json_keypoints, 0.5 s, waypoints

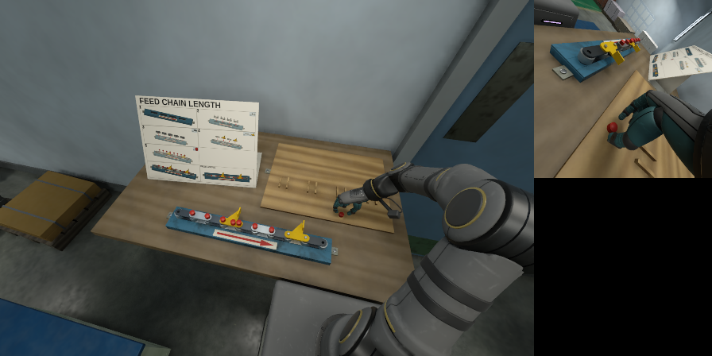R 427 15 892, 0 0 -100, 0 100 0, 16, tips 12 20 105, 13 60 105, 5 37 62. Base. Head 13 50. Camera 14 176 1504, 62 14 -77, 23 -97 0
{"arm": {"points": [427.0, 15.7, 1012.3, 426.5, -2.7, 892.3, 426.6, 33.5, 892.2], "thumb": [12.2, 19.6, 104.5], "index": [12.9, 59.9, 105.4], "middle": [5.1, 36.8, 61.9]}, "base": [0.0, 0.0, 0.000], "head": [0.229, 0.877]}

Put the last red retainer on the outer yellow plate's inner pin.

{"arm": {"points": [426.6, 16.4, 1000.6, 426.2, 2.9, 880.7, 426.3, 29.2, 880.6], "thumb": [12.8, 26.8, 104.5], "index": [13.0, 52.7, 105.5], "middle": [5.0, 36.9, 62.0]}}
